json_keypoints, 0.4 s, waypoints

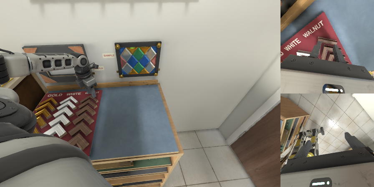R 272 -375 360, 0 0 -100, 0 -100 0, 110. L 359 566 76, 0 0 -100, -8 -100 0, 41. Base. Head 35 43. Camera 108 47 544, 60 42 -68, 57 -82 0
{"right": {"points": [272.4, -374.8, 479.9, 272.4, -309.6, 360.0, 272.4, -439.6, 359.9]}, "left": {"points": [358.9, 565.7, 196.3, 356.6, 535.2, 76.3, 361.7, 595.9, 76.3]}, "base": [0.0, 0.0, 0.000], "head": [0.612, 0.749]}

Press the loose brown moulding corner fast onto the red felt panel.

{"right": {"points": [272.6, -374.6, 479.9, 272.6, -309.5, 360.0, 272.6, -439.5, 359.9]}, "left": {"points": [353.7, 564.5, 250.3, 351.4, 533.9, 130.3, 356.4, 594.6, 130.2]}, "base": [-0.1, -0.1, 0.000]}
